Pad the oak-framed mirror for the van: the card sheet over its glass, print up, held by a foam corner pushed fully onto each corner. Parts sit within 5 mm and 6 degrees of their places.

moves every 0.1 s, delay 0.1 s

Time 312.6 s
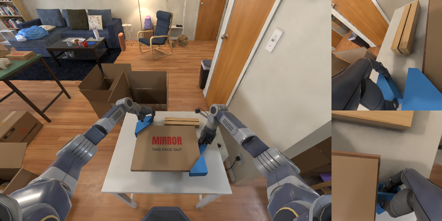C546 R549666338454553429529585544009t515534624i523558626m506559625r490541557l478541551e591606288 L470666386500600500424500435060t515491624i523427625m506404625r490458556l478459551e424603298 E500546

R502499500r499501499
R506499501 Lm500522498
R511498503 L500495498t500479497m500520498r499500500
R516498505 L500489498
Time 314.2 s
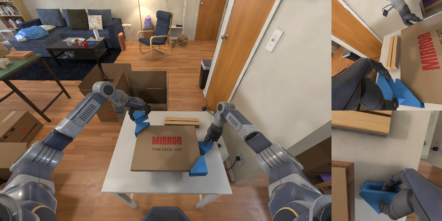C546 R560666342454553429529585544029t515524624i523568626m506568625r490541559l478541553e592603290 L464627354500600500410500457058t516490625i523429624m506403625r490457556l478459551e400599284 E500546

R502500502l500499504 L491501439499516500500t500481498m500519499e485515465
R505498506i501500500r500500504l500500503 L490501438499516500500m500520499e488514464
R507495511t500501500r500500502l500500502 L490500438499516500500m500521498e490514463
R509491513r500500502 L491500439499516500500m500522498e492513463
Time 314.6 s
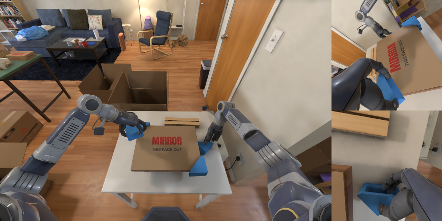C546 R562665345454553429529585544030t515524624i524569625m506569625r490540565l478540558e591601293 L460627327500600501402500480059t516490624i523428624m506403625r490457556l478459551e394606267 E500546

R509479511 L491500439499515500500t500479498m500523498e494512462
R507467508502501499500t500496500i500504500m500505501l501500501 L491502439499515500500e497511460
R503461501506503496500t500487500i500513500m500513501 L491506441499515499500t500477497i500501500e501511458
R501461494510505492500t500480500i500520500m500520500 L492511445499514499500e505511456
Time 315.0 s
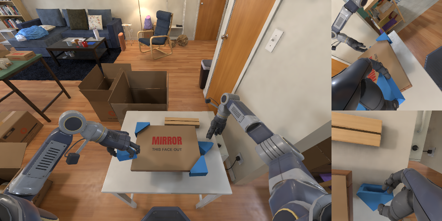C546 R564653349454557432533582547040t515520624i524575626m506575626r490540566l479540559e595596293 L456628301500600501400500502059t515491624i523428624m506404625r490457556l478459551e393611247 E500546

R500471488515507488500t500475500i500524500m500524500 L494518456499511500500t500476497
R499481485518509486500t500479500i500518500m500521500e523507470 L496524468499508500500t500477497e505503465
R497490483519511483500t500487499e518508472 L498529481499506500500e498495474
R496495483520511481500i500505499m500505499 L499530492m500522498e500497483
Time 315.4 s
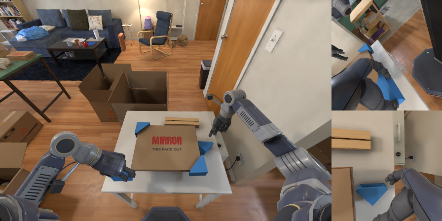C546 R564644345460579453552562559091t515494624i524599626m506600626r490540566l479540559e603598285 L454636287500600500401500514059t515491624i523429624m506404625r490457556l478459551e395614234 E500546

R496497483519511480500 L501526498e504502491
R496497483518511480500 L503520501
R495498484517510481500 L503513502
R496498486514509482500 L502507502
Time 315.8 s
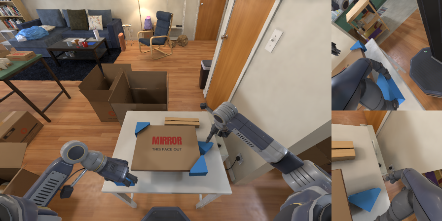C546 R564644339485598488578519560096t515491624i524603625m506603625r490540566l479540559e607603275 L455648287500600500401500516059t515491624i523429624m506404625r490457556l478459551e396614229 E500546

R497498490510507486500
R498499494507505491500 L501500500
R499500496503502495500 Lt500478497i500499500
hold
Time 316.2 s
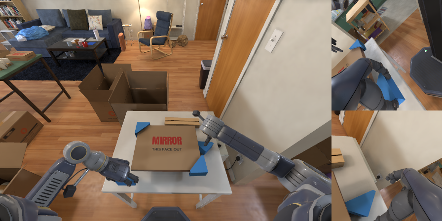C546 R563643336499600500584500555096t515491624i524603625m506603625r490540566l479540559e605604277 L455648287500600500401500516059t515491624i523429624m506404625r490457556l478459551e397614229 E500546

R500500499500500500500
hold
R500500499
R500505499 L499500499
R501512499 L498500500501501499500
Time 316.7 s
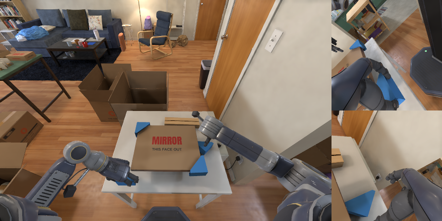C546 R563645336500600500584500555096t515491624i524603625m506603625r490540566l479540559e604604277 L455648287500600500401500516059t515491624i523428624m506404625r490457556l478459551e397614229 E500546

R501522500e499505496 L498500502502501499500
R501529500500501500500t500502500i500498500m500498500e498507495 L498500504503501499500
R501530499e497508494 L500500507
R501527499 L503500510501500499500
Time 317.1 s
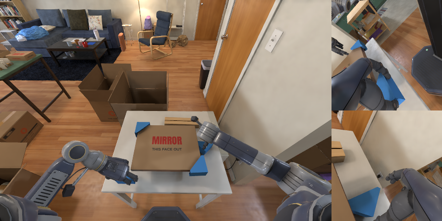C546 R564656336500600500584500554093t515493624i524601625m506601625r490540566l479540559e604607275 L455648290501600503401501517059t515491624i523428624m506404625r490457556l478459551e397614230 E500546

R500522499 L505500512
R500517499 L506500512
R500513499 L506500512
R501508499t500505500i500495500m500496500 L505500510
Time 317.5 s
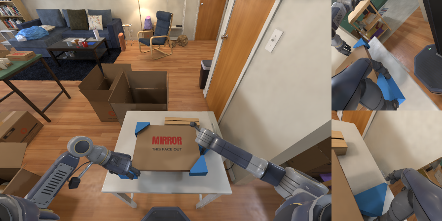C546 R564664336500600500584500554092t515493624i524601625m506601625r490540566l479540559e602609273 L457648295502600503401502517059t516491624i523428624m506404625r490457556l478459551e397615235 E500546

R501503499t500514500i500487500m500488500 L504499508
Rt500514500i500487500m500487500 L503499505t500482498m500518499
Rt500512500i500488500m500488500 L502499502t500493500m500507500
Rt501509501i499495501m500499500r500500499 Lt499501500i500499500m500499500
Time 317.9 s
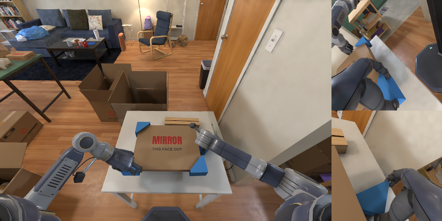C546 R564665336500600500584500554072t514503624i524591625m506588625r490540566l479540559e602610272 L458648298502600503401501517060t516491624i523428624m507404625r490457556l478459551e397616240 E500546

R500500500t502521500i498490501m500497500r500500497l500500498 Lt499502500i500498500m500498500
Rt503531497i498484500m500492499 Lt499503500i500496500m500497500
Rt502528497i498481500r500500497l501500497 Lt499503500i500495500m500496500
Rt503529496i498475499m500491498r500500497 L500500499t499511500i500481501m500493500r500501502l500501503
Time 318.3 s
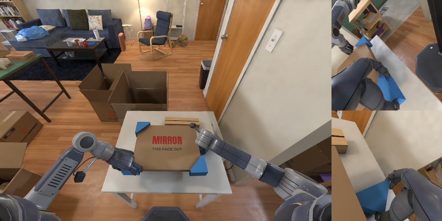C546 R564665336500600500584500554064t514509624i524595625m506579624r490540563l479540557e602610272 L458648298502600503401502517067t516494625i523424624m507400626r490457556l478459551e397616240 E500546

Ri498472499m500494499r500500497l501501498 Lt500513500i500477501r500502506
Rr500500497l500500498 Lt500509500r500501504l501502504
Rl500500498 Li500492500l501501504
Rt504526496i498476499r500501497l500500498 Lm500501500r501502504l501501504
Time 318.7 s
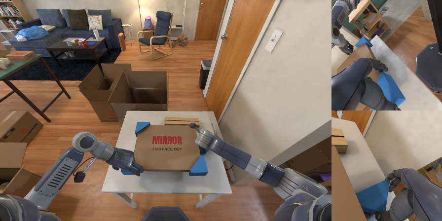C546 R564665336500600500584500554061t513509624i525595625m506574623r490540560l479540554e602610272 L458648298502600503401502517094t515507625i523401626m507394626r490459561l478461555e397616240 E500546

Rt505525497i498477500m500501501l500501498 Lm500503500l501500504
Rt505523497m500502501r500501498l500501498 L501500499m500505500r500501503l500500502
Rt504521498i497478500m500503500r500501498 Lr500500502l500500501
Rt503520498i497479500l500501499 L502499499r500499501
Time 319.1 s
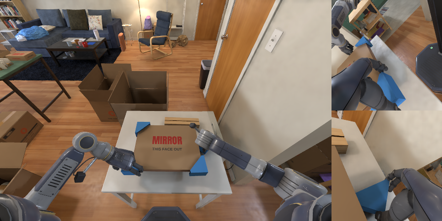C546 R564665336500600500584500554062t515509625i525595625m506576624r490541557l478541552e602610272 L458648298502600503401502517092t515507625i523400626m507399625r490461565l478461559e397616240 E500546

Rt503519498m500502500r499501499 L502499499r500499501
Rt503522497i498475499m500499500r499501499 L503500499
Rt503525497i498473499 L506500499
Rt503526497m500498500 L509499499
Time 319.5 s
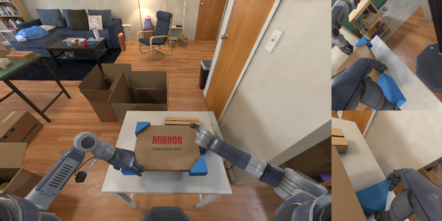C546 R564665336500600500584500554063t515508624i524594625m506576624r490542556l478542551e602610272 L460648298502600503401502517092t515507625i523400626m507399625r490460566l479461559e397616240 E500546

Rr500501500 L512499499
R500499499i498476500 L513500499
R501498499i498478500 L513500499
R503496499t503525497m500501500 L512499499
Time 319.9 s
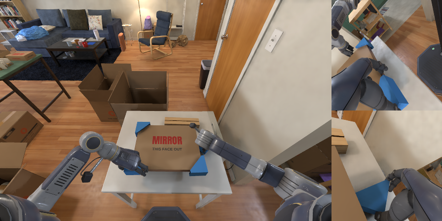C546 R564665336500600500584500554062t515508624i524595625m506575624r490543556l478542551e602610272 L466648298502600503401502517092t515507625i523400626m507399625r490460566l479461559e399618243 E500546

R508492499t502523497i498478500 L509499499
R512489499 L505500499
R514483498i498477500m500501500e511490497
R514475499t503522498e512487498 L498499499
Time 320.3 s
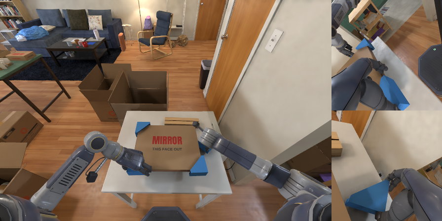C546 R568662336500600500584500554062t514508624i524595625m506576624r490543556l478542551e604609271 L468648298502600503401501517093t515508624i523400626m507399625r490460566l479461559e400618245 E500546

R510464500i498478500e510486502 L495497499
R505457500500499500500e508485507 L493494498t500498500
R500456502500495500500i498476500e508483509 L492488498t500499500
R497459505500489500500t503524498i498475500m500499500 L491481499
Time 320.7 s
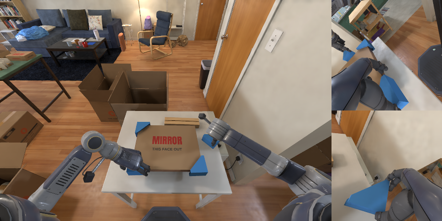C546 R571645337500600500583500555063t515508624i524595625m506576624r490543556l478542551e609603272 L466646298502600503401502517091t515506625i523400626m507399625r490460566l479461559e399618244 E500546

R495469510500483500500 L487475502
R493480513500477500500t504528496i498474499m500498499 L480472504
R492488516500473500500t504529496e511484497 L470471507499500501500
R491493517500471500500i497473499m500498500e511485495 L460472511
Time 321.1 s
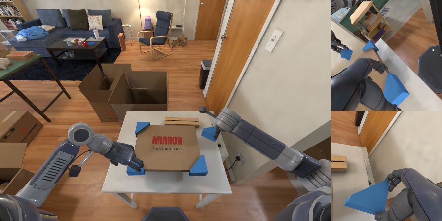C546 R568633343500600500559500581062t515508624i525594625m506575623r490543556l478542551e614593273 L456634300502600503401501517091t515506625i523400626m507399625r490460566l479461559e393612247 E500546

R491497517500470500500e509488493 L453474513498500501500e479473505
R492499517500470500500e508490493 L450476513e474462503
R492500517501470501500t504528496i498476499e507490495 L453478513499500501500e473455501
R491500518501471501500 L459480511499500501500e480462502
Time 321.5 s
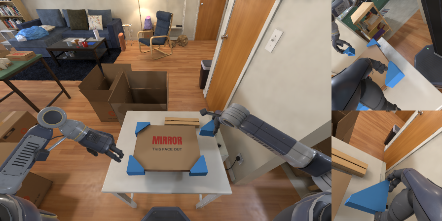C546 R564632351501600499517501599061t515508624i524594625m506573624r490543556l478542551e618588271 L435623306501600501401501517091t515506625i523400626m507399625r490460566l479461559e383597247 E500546

R491500518500471501500t504526497i498477500m500502500 L471485508e487472502
R492500518500470501500t503523497i498477500m500503500 L481490505e491477502
R492500517501470501500t503520498i498478500m500503500 L490495502e495486501
R492500517501470501500i499479500 Le498494501
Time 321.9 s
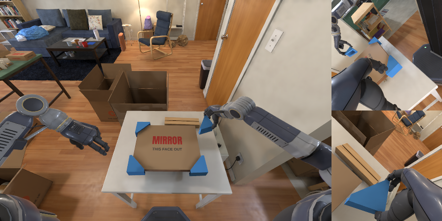C546 R561632358500600499477501597062t515508624i524595625m506576624r490543556l478542551e619584272 L426618309500600500401500517091t515506625i523400626m507399626r490460566l479461559e379588247 E500546

R492500518501470500500t502521498i499476500
R491500518501470500500t502523497i498474499m500499500
R491500517500470500500t502525497
R491500517500470501500m500498500
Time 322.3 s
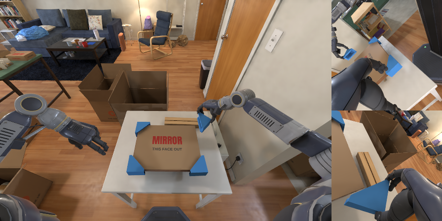C546 R556632367501600499432501573062t515508624i524594625m506576624r490543556l478542551e613582282 L426618309500600500401500517091t515506625i523400626m507399625r490460566l479461559e378586247 E500546

R491502517500470501500t503525497i498477500m500499500
R492505517501470500500
R493510516501472500500t503523497i498478500m500501500
R493515514501475500500
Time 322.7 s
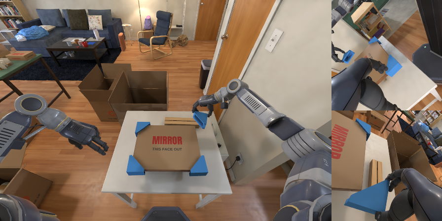C546 R553635375500600499407500537062t514508624i524595625m506575624r490543556l478542551e601584295 L426618309500600500401500517091t515506625i523400626m507399626r490460566l479461559e378586247 E500546

R494520510501481499500
R496523505501488499500t503522498i498477500m500501500e475501518
R497522500500494500500e484502510
R498518497500498500500
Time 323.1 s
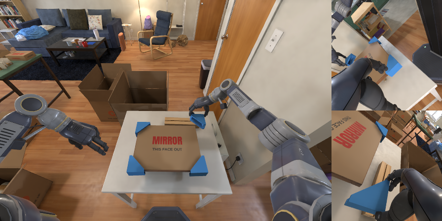C546 R550644378500600500401500517062t515508624i524595625m506576624r490543556l478542551e592585302 L426618308500600500401500517091t515506625i523400626m507399626r490460566l479461559e378586246 E500546

R499512496i498475500
R498506496t504525497m500499500
R499502498
R500500499t504529496i498473499m500497500
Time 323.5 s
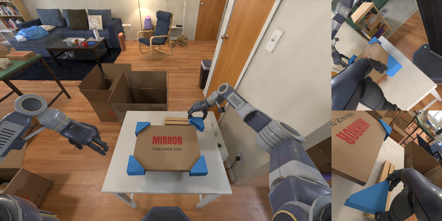C546 R549648377500600500401500516062t515508624i524594625m506576624r490543556l478542551e590587302 L426618309500600500401500517091t515506625i523400626m507399625r490460566l479461559e378586247 E500546

Rt503529496
hold
Rt503527497i498476500m500501500
Rt503524497i498477500m500502500
R501499498500499500500t503523498i498478500
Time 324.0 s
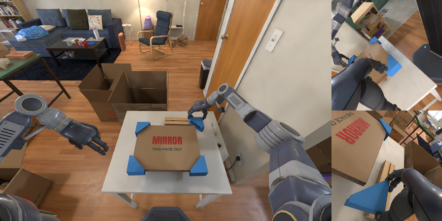C546 R549648377500600500401500516061t515508624i524595625m506574624r490543556l478542551e590587302 L426618309500600500401500517091t515506625i523400626m507399626r490460566l479461559e378586247 E500546

Rt503522498m500502501 L501500499
R501499499i498475499m500501500
Rt503524497
Rt504527496i498474499m500498499 L501499499
Rt504529496i497473499
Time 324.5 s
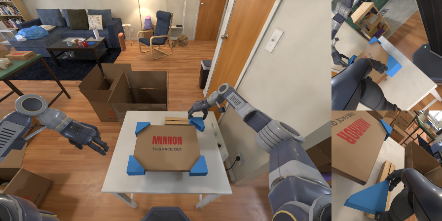C546 R550648377500600500401500516062t515508624i525594625m506576624r490543556l478542551e590587302 L426618309500600500401500517091t515506625i523400626m507399626r490460566l479461559e378586247 E500546

R500499498m500498500
R501499497500501501500t504528496i498476499
R501500494t504527496m500501500
R499500490499501501500t503525497i498477500
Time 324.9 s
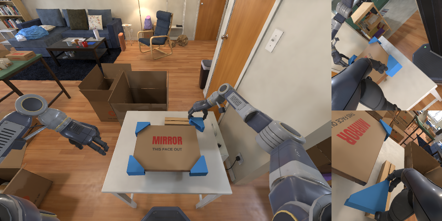C546 R550648376499600500401499516061t515508624i525595625m506574623r490543556l478542551e591587301 L426618309500600500401500517091t515506625i523400626m507399625r490460566l479461559e378586247 E500546

R496499486t503522497i498478500m500502500
R495499485500501500500t503520498m500503501
R495500485t503519498i498479500
R495500485i498478500
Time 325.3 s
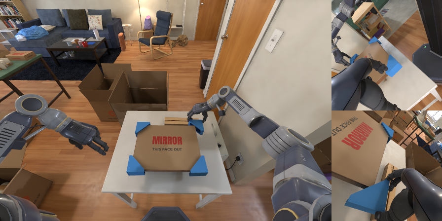C546 R547648370499600499402499518063t515508624i524595625m506577624r490543556l478542551e596590297 L426618309500600500401500517091t515506625i523400626m507399626r490460566l479461559e378586247 E500546

R495499487t503521498i498475500m500499500
R496499490t502523498
R498499494t501513500i498486501
Rt500502500i500499500m500501500
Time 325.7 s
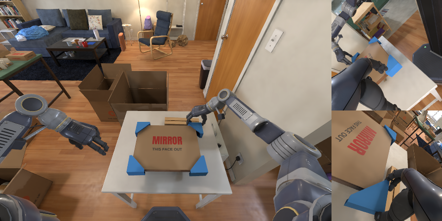C546 R546648366499600499402499518063t515507624i524594625m506577624r490543556l478542551e599591294 L426618309500600500401500517091t515506625i523400626m507399625r490460566l479461559e378586247 E500546

Rt501499500i500502500m500503500
Rt501498500i500503500m500504500
Rt501497500i500504500m500505500
Rt500493500i500506500m500510501r500499502l500499501
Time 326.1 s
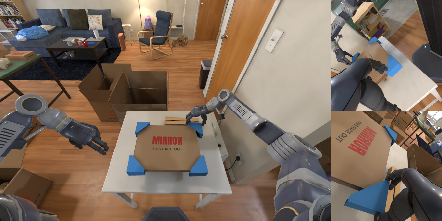C546 R546648366499600499402499518069t515505624i524597625m506580624r490543556l478542551e599591294 L426618309500600500401500517091t515506625i523400626m507399626r490460566l479461559e378586247 E500546

Rt500488500i500507500m500519501r500497503l501498503
Ri499502501r500497504l501497504
Ri499500501r500499506l501499505
Ri500497501
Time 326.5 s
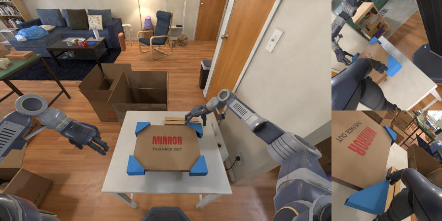C546 R546648366499600499402499518094t515493624i524604625m506599625r490540560l479539555e599591294 L426618309500600500401500517091t515506625i523400626m507399625r490460566l479461559e378586247 E500546

Rt500501500i500497500m500501500r500499503l500500502
Ri500499500r500500502l500500502
Ri500502499r500500502
R499499499i500505498l500500502
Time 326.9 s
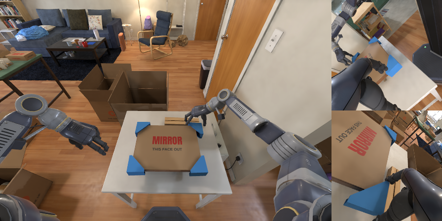C546 R546648366499600499402499518090t515494624i523598627m506600625r490540565l478539558e599591294 L426618309500600500401500517091t515506625i523400626m507399625r490460566l479461559e378586247 E500546

R498499499r500500501
R498500499
R496500498
R493499498
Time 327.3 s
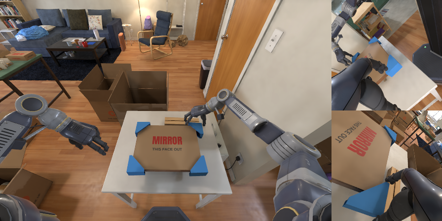C546 R545648366499600499402499518091t515494624i523598627m506600625r490540566l478539560e598591294 L426618309500600500401500517091t515506625i523400626m507399625r490460566l479461559e378586247 E500546

R491499499
R489500499e496497505
R487500499
R488499499
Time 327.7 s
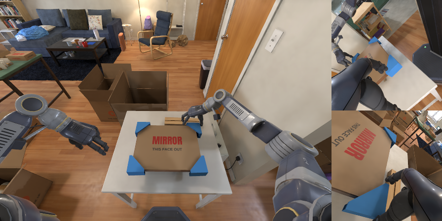C546 R539649366499600499402499518091t515494624i523598627m506600625r490540566l478539560e597591295 L426618309500600500401500517091t515506625i523400626m507399625r490460566l479461559e378586247 E500546

R491499499
R494499499
R498499499
R502499499
